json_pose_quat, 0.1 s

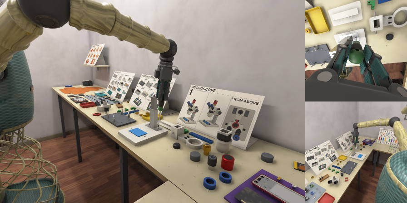R 836 -395 216, -3 12 -99, -22 -97 -11, 31. Base. Camera 461 -1110 393, 40 88 -25, 91 -41 2
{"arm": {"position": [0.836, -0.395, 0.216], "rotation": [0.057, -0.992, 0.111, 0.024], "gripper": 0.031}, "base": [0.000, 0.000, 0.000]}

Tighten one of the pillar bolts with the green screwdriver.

{"arm": {"position": [0.836, -0.395, 0.213], "rotation": [0.057, -0.992, 0.111, 0.023], "gripper": 0.018}}
